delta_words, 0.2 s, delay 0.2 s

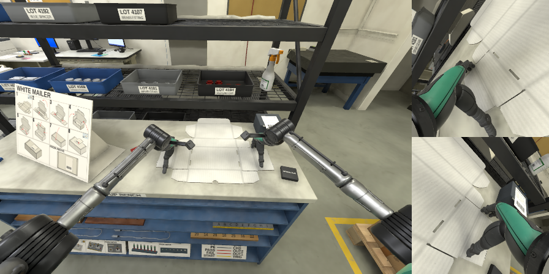R 226 493 488, 6 100 -5, -2 5 100, 96, tips 15 -12 123, 21 106 124, 4 110 125, -13 107 122, -28 104 102. L -150 508 473, -15 99 -5, -9 -6 -99, 96, tips 15 37 106, 21 -130 106, 4 -131 108, -13 -131 105, -30 -124 85. Base. Head -8 36. Camera 709, 0 63 78, 100 -1 0

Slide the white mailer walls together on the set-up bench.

R left 18 up 2 near 71 tipnear 5t500500500i500499500m502493502r500500500 L left 16 up 5 near 70 tipnear 4t500500500i500500500m500500500l500499499 B500500500
